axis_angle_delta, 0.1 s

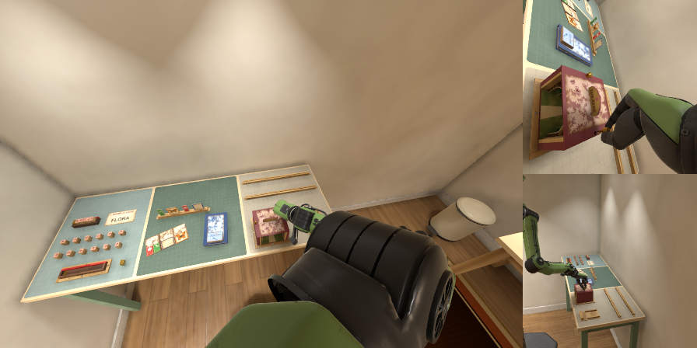R 334 -409 141, 8 -41 -91, 99 17 1, 1, tips 17 35 124, 17 57 125, 7 45 63, -10 43 56. Base. Head -43 49. Camera 107 -54 886, 48 -45 -76, -68 -73 0

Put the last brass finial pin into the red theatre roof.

position: -0.1 0.0 -0.3; rotation: 0.02 -0.38 0.92 2.5; gripper: 0.0; thumb: 0.2 1.6 -0.5; index: 0.2 -1.5 -0.6; middle: 0.0 0.0 0.0; ring: 0.0 0.0 0.0
base: 0.0 0.0 0.0
